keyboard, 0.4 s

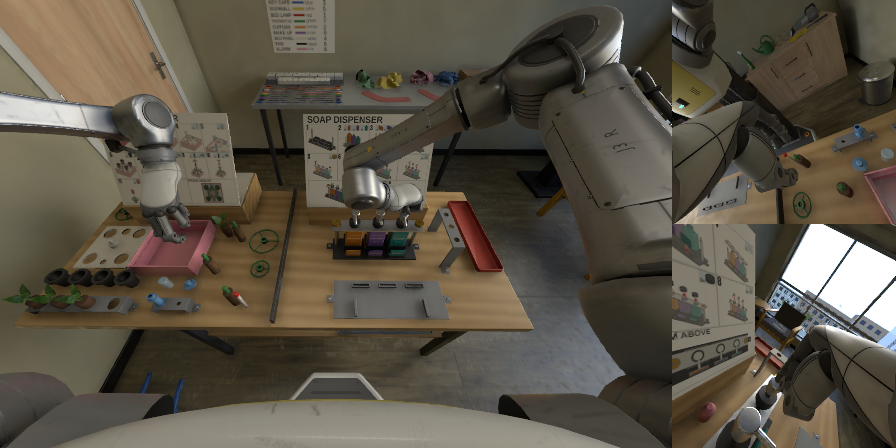R 205 488 457, 28 94 19, 90 -33 27, 0, tips 22 47 87, 19 51 134, 6 47 80, -11 43 71. L -367 412 331, 0 100 0, -20 0 98, 41, tips 14 -22 134, 26 -79 136, 6 -79 135, -11 -43 71. Base. Head 0 50. Camera 683, 0 77 64, 100 0 0

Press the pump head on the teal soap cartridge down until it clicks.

R> f8
